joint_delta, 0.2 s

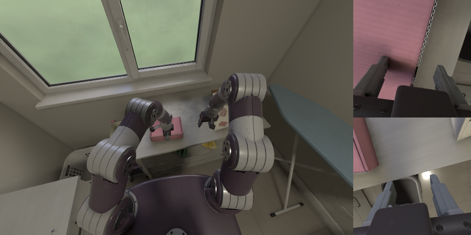R joints 13 22 28 99 12 26 -22, 454 -256 180, 12 7 -99, -1 -100 -7, 60. L joints -27 44 30 78 -10 22 -53, 479 -10 79, 14 0 -99, -99 0 -14, 80. Torso joints 722. Base. Camera 18 -12 841, 61 -9 -78, -14 -99 0

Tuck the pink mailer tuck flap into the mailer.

L501506500496503500496499 B500500500
